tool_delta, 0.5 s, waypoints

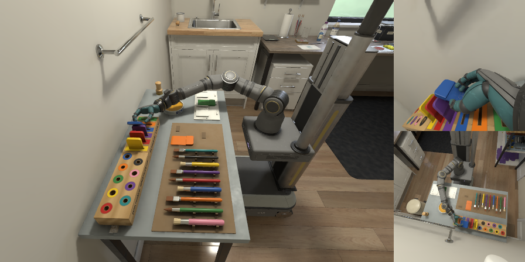R -227 487 615, -3 9 -100, -100 0 3, 27, tips 12 23 103, 20 63 105, 6 63 104. Base. Camera 577, 1 66 75, 100 -1 0

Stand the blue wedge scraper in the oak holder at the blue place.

R496500501500501500519t500487502i501505500m498508502 B499501500
